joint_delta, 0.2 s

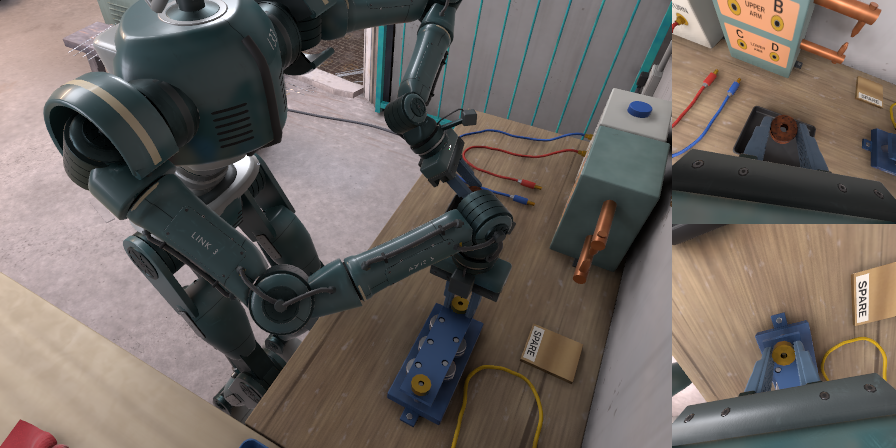R joints 57 1 -54 69 45 -105 142, 513 1 66, 0 0 -100, 100 -2 0, 28. L joints 86 58 -113 135 -156 80 102, 440 234 109, 69 14 -71, 19 -98 -1, 35. Torso joints 374. Base. Camera 596 -517 768, -37 59 -72, 86 52 -2

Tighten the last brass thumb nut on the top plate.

R485491522503473488615472 L500500500501500501500465 B500500500
